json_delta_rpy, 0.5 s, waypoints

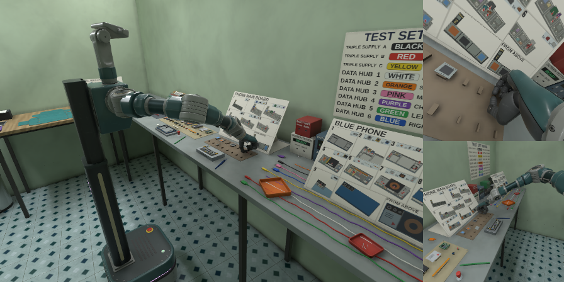R 604 -350 5, 6 3 -100, 100 -4 5, 0, tips 17 37 106, 19 57 108, 7 43 74, -10 41 66, -22 39 59. Base. Camera -192 -1189 565, 51 76 -39, 82 -58 -5

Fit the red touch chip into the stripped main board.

{"arm": {"position": {"x": -0.5, "y": -14.0, "z": 20.5}, "rotation": {"roll": 0.0, "pitch": 0.1, "yaw": 0.0}, "thumb": {"thumb_x": 0.0, "thumb_y": -1.3, "thumb_z": 0.6}, "index": {"index_x": -0.3, "index_y": 0.6, "index_z": 0.3}, "middle": {"middle_x": -0.9, "middle_y": 0.0, "middle_z": -0.3}, "ring": {"ring_x": -0.5, "ring_y": -0.1, "ring_z": -0.1}, "little": {"little_x": 0.7, "little_y": -0.1, "little_z": 0.0}}, "base": {"forward": 0.0, "left": -0.1, "turn_left": 0.0}}
